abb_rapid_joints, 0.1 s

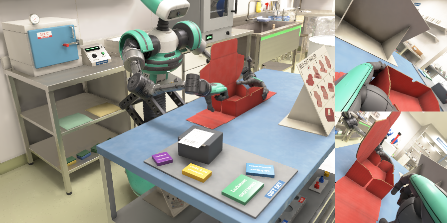R joints 69 35 -23 57 103 -99 -75, 596 -237 943, 3 41 -91, 3 91 41, 35, tips 16 12 122, 16 80 120, 6 43 73, -10 40 65, -21 39 59. L joints 29 45 -28 104 95 -24 36, 571 90 905, 9 -98 -19, -100 -9 1, 96, tips 42 22 115, 21 -116 118, 4 -113 122, -12 -114 117, -28 -107 101. Torso joints 191. Base. Camera 1266 -1239 1424, -64 66 -39, 73 68 -3
T_ROB_R: MoveAbsJ [68.9,35.0,-23.4,56.6,103.0,-98.7,-74.9], vmax, fine, tool0;
T_ROB_R: g_MoveTo 34.8;
T_ROB_R: Set_thumb [15.8,11.8,122.1];
T_ROB_R: Set_index [15.6,79.9,119.5];
T_ROB_R: Set_middle [6.2,43.3,73.2];
T_ROB_R: Set_ring [-10.2,40.0,65.4];
T_ROB_R: Set_little [-21.3,38.9,59.0];
T_ROB_L: MoveAbsJ [29.0,45.0,-27.9,104.2,95.5,-23.8,36.4], vmax, fine, tool0;
T_ROB_L: g_MoveTo 96.0;
T_ROB_L: Set_thumb [41.7,21.9,115.2];
T_ROB_L: Set_index [21.4,-116.5,118.1];
T_ROB_L: Set_middle [4.0,-112.5,121.9];
T_ROB_L: Set_ring [-12.4,-114.2,117.3];
T_ROB_L: Set_little [-28.2,-106.5,100.8];
Set_torso [191.0];
Set_base [0.0,0.0,0.0];

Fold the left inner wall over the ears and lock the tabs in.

T_ROB_R: MoveAbsJ [57.6,41.2,-16.2,65.5,108.8,-96.0,-73.0], vmax, fine, tool0;
T_ROB_R: g_MoveTo 27.5;
T_ROB_R: Set_thumb [15.3,14.8,117.1];
T_ROB_R: Set_index [15.4,79.2,118.3];
T_ROB_R: Set_middle [6.7,43.3,74.0];
T_ROB_R: Set_ring [-9.9,40.1,65.5];
T_ROB_R: Set_little [-21.0,38.4,59.3];
T_ROB_L: MoveAbsJ [27.1,42.5,-26.7,102.9,98.8,-24.1,28.5], vmax, fine, tool0;
T_ROB_L: Set_thumb [15.7,21.0,117.9];
T_ROB_L: Set_index [21.3,-114.0,119.4];
T_ROB_L: Set_middle [3.8,-112.0,122.1];
T_ROB_L: Set_ring [-12.6,-114.5,117.3];
T_ROB_L: Set_little [-28.2,-106.6,101.0];
Set_torso [189.9];
Set_base [-0.2,0.0,0.0];
